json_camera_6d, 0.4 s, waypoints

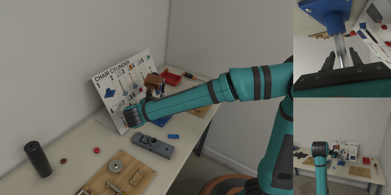R 74 23 914, 54 -22 81, -82 -36 45, 46. Base. Camera 1455, 3 -80 -60
{"arm": {"position": [0.074, 0.023, 0.914], "rotation": [-0.192, 0.906, 0.377, -0.819, -0.359, 0.447], "gripper": 0.046}, "base": [0.000, 0.000, 0.000]}

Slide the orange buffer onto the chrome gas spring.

{"arm": {"position": [0.057, -0.002, 0.862], "rotation": [-0.193, 0.906, 0.377, -0.819, -0.360, 0.446], "gripper": 0.046}, "base": [0.000, 0.000, 0.000]}
